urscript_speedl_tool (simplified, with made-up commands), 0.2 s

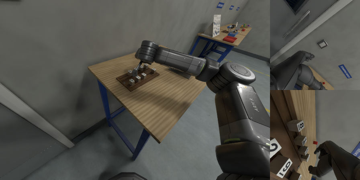R 101 284 544, 58 61 54, -69 0 73, 28, tips 15 17 124, 15 77 126, 6 44 74, -10 40 66, -22 40 59. L -250 -1 125, 46 5 89, 86 -25 -44, 96, tips 15 12 123, 21 -106 124, 4 -106 125, -13 -107 122, -28 -104 102. Base. Camera 348, 7 71 70, 99 -10 0

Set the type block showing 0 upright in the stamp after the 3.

right: speedl(in_tool([0.047, 0.001, 0.043, 0.00, 0.00, 0.00]), a=5)
right: rq_move(200)
right: set_thumb([0.000, 0.015, 0.000])
right: set_index([0.000, -0.017, 0.000])
right: set_middle([0.000, 0.000, 0.000])
right: set_ring([0.000, 0.000, 0.000])
right: set_little([0.000, 0.000, 0.000])
left: speedl(in_tool([0.000, 0.000, 0.000, 0.00, 0.00, 0.00]), a=5)
left: rq_move(0)
left: set_thumb([0.000, 0.000, 0.000])
left: set_index([0.000, 0.000, 0.000])
left: set_middle([0.000, 0.000, 0.000])
left: set_ring([0.000, 0.000, 0.000])
left: set_little([0.000, 0.000, 0.000])
set_base([0.000, 0.000, 0.00])
